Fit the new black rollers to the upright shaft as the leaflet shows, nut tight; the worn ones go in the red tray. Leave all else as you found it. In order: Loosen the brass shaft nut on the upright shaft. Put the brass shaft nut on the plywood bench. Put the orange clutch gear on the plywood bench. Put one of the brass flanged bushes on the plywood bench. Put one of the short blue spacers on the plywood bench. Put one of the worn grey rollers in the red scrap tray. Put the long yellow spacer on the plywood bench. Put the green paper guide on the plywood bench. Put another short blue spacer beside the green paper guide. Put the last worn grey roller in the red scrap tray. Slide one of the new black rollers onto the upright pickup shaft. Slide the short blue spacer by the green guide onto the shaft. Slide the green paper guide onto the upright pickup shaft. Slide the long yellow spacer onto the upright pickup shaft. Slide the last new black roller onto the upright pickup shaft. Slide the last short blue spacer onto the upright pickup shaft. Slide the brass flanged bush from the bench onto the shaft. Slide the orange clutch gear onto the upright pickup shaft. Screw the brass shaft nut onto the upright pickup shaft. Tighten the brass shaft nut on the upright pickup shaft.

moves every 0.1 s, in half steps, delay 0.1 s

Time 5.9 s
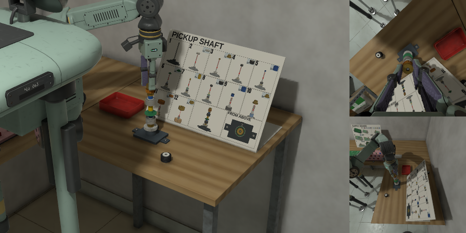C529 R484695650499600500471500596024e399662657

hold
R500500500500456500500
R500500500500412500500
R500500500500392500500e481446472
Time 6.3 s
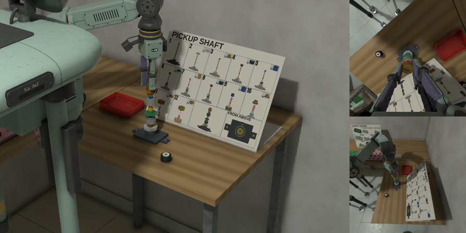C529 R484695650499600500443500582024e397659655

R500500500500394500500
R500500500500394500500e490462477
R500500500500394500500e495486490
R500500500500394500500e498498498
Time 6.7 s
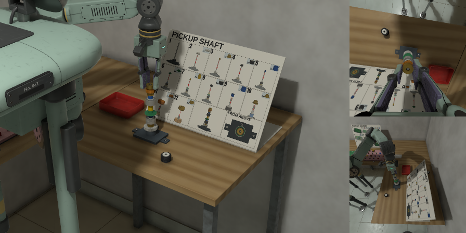C529 R484695650500600500401500516024e395651650

R500500500500394500500e500502502
R500500500500392500500e500502502
R500500500500394500500e500504502
R500500498500394500500e500502500
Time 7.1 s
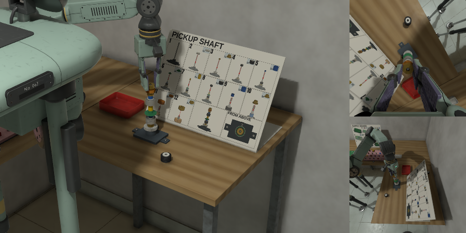C529 R484695650500600500414500449024e395651651

R500500498500394500500e500494496
R500500498500394500500e500496498
R500500498500396500500e502504504
R500500498500396500500e500498498
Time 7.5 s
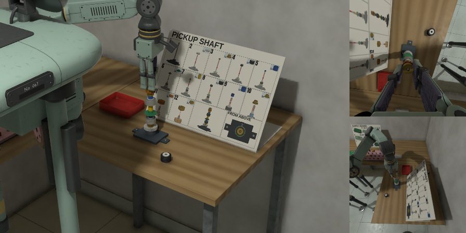C529 R484695650500600500476500403024e395651651

R500500498500396500500e502500500
R500500498498396500500e502506504
R500500498498394500500e500496498
R500500498500394500500e502498500
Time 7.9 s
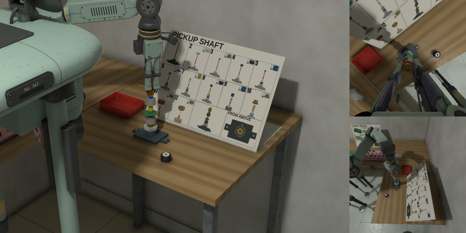C529 R484695650500600500559500419024e395650650

R500500498500394500500e502506504
R500500498498396500500e502500500
R500500498498394500500e502500500
R502500498500396500500e500496498
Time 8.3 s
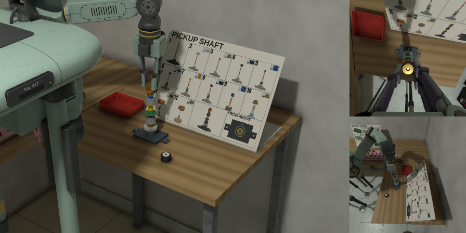C529 R484695650500600500599500486024e395651650

R502500498500394500500e500496498
R502500498500396500500e500506504
R502500500500394500500e498494496
R502500500500396500500e498492496
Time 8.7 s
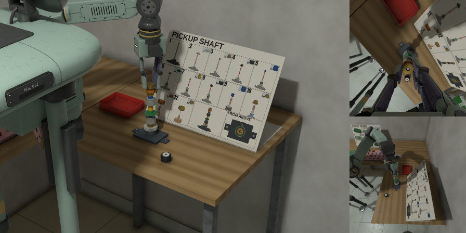C529 R484694650499600500585500553024e395650650

R502500500500402500510e497486492
R502500500500438500500
R500500500500478500500
hold
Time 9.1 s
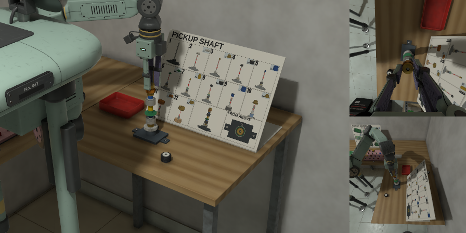C529 R484695649499600500543500590033e395647648

hold
hold
R500498500500546500500
R500500500500590500500
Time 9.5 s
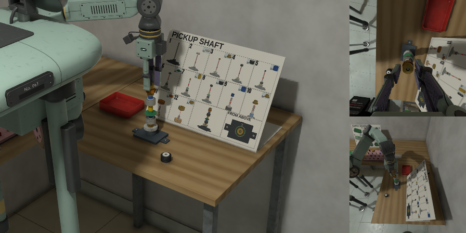C529 R484694649499600500555500584034e395649650

R500502500500604500500e513558533
R500500500500604500500
R500500500500606500500e507528515
R500500500500608500500e503510506
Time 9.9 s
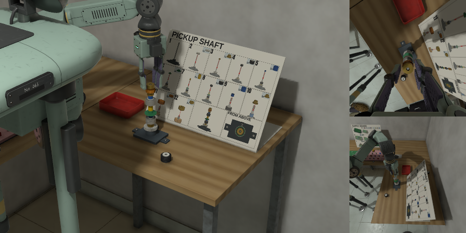C529 R484694650500600500598500520034e397659655

R500500500502604500500e500502502
R500500500502606500500e500500500
R500500500500608500500e502502502
R500500500500608500500e500498498
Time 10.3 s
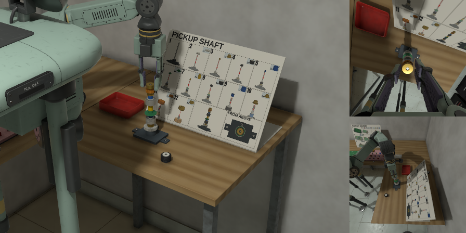C529 R484694649500600500583500444034e397660655

R500500500500606500500e497490494
R500500500500606500500e500500500
R500500500500608500500e500498500
R500502500500606500500e500504502
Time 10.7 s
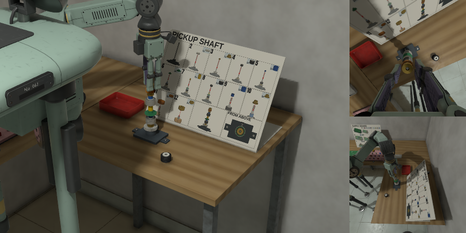C529 R484694650500600500517500402034e397659655

R500500500500604500500e500502500
R500500500500606500500e500498498
R500500500500606500500e502504502
R500500500500606500500e500498500
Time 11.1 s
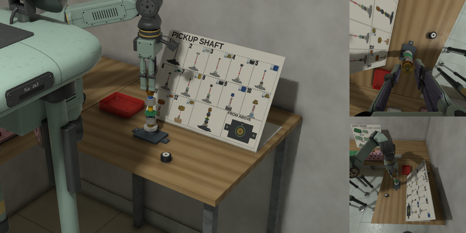C529 R484694649500600500442500419034e397659655

R500500500500606500500e500502502
R500500500502608500500e500500500
R500500500500608500500e498492496
R500500500500606500500e500496498
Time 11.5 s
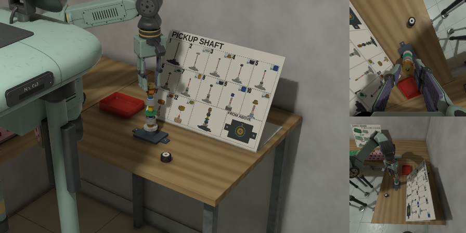C529 R484694649500600500401500484034e397659655

R500500500500606500500e500500500
R500500500500604500500e500500500
R500500500500604500500e504506504
R500500500500606500500e500500500
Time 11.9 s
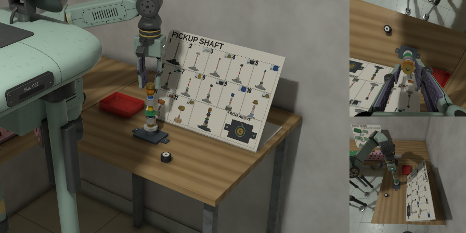C529 R484694649500600500414500551034e398659655

R500500500500608500500e503512506
R500500500500596500500
R502502500500560500500
hold
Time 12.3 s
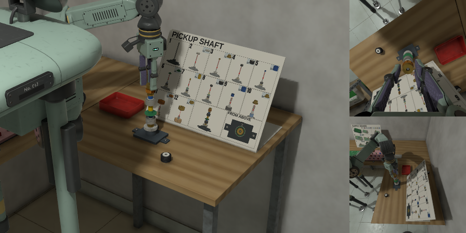C529 R484694650500600500473500596034e399664658

R500500500500504500500
R498500500500500500466
hold
hold
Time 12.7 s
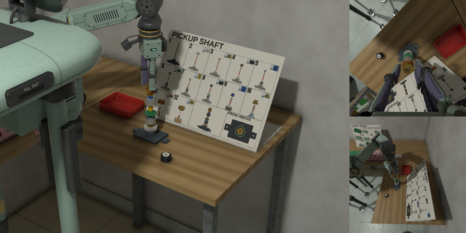C529 R484695650500600500475500597028e399664658

hold
hold
hold
hold
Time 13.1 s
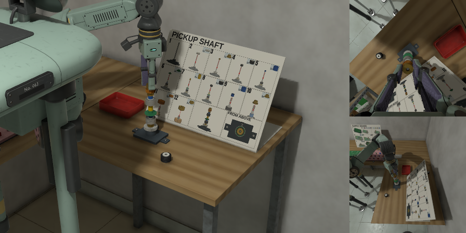C529 R484695650500600500475500597024e399664658

hold
hold
hold
R500498500500456500500e491472487
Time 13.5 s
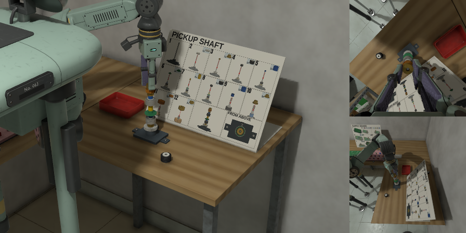C529 R484695650500600500472500596024e399664658

R500498500500412500500
R500498500500394500500
R500498500500396500500e487446471
R500498500500394500500
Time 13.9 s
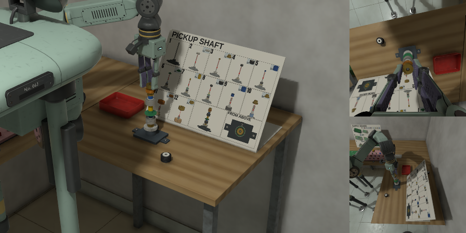C529 R484694650500600500417500556024e396654652

R500498500500396500500e497476486
R500498500500394500500e502504502
R500498500500396500500e502500500
R500498500500394500500e500496498
